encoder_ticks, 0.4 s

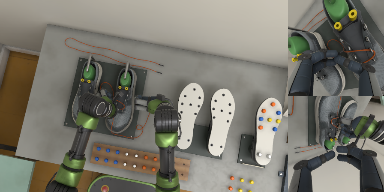R joints -13 20 95 -1 -89 -86, 637 -4 211, 22 70 -68, -40 70 59, 2, tips 0 -10 129, 12 9 131, -12 9 131. L joints -8 18 85 21 -98 58, 631 134 99, 44 16 -88, -53 -75 -40, 0, tips 0 5 128, 12 -5 130, -12 -5 129. Torso joints 674. Base. Camera 489 -66 1452, 13 4 -99, 19 -98 -1
1899,2272,3133,2037,1034,1066,2,0,-10,129,12,9,131,-12,9,131,1955,2247,3014,2287,928,2711,0,0,5,128,12,-5,130,-12,-5,129,674,0,0,2048

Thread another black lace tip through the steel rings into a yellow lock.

1899,2271,3133,2037,1036,1066,2,0,-10,129,12,8,130,-12,9,130,1957,2247,3014,2287,927,2709,0,0,4,127,12,-4,129,-12,-3,129,674,0,0,2048
